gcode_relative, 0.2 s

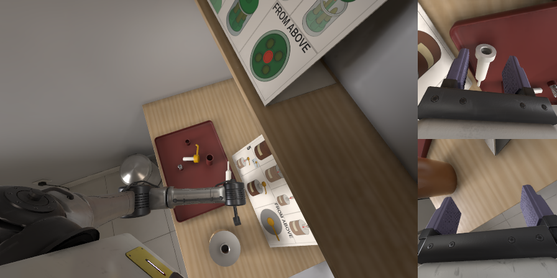R 151 -326 114, 37 56 -74, 37 -82 -44, 94. L 317 -3 73, 10 5 -99, -52 86 -1, 53. Base. Head 33 69. Camera 207 30 893, 31 20 -93, 54 -84 0

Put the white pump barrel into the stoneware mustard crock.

T2 G91 G1 X-0.2 Y0.0 Z-2.3
